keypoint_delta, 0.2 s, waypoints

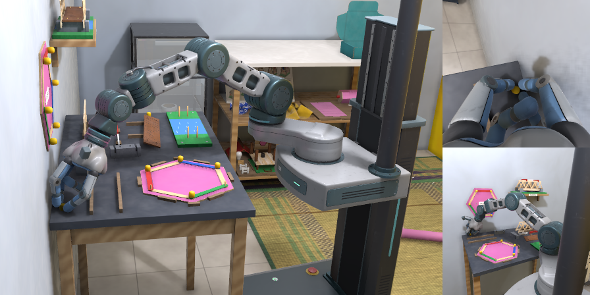R -351 643 1194, -41 83 -39, -71 -3 70, 19, tips 0 -18 158, 20 0 157, 0 20 158, 24 0 98. Camera 1442, 2 38 93, 100 -4 0

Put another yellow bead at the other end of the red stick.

R500500500497500503503501497t500500500i500500500m500497500r500500500
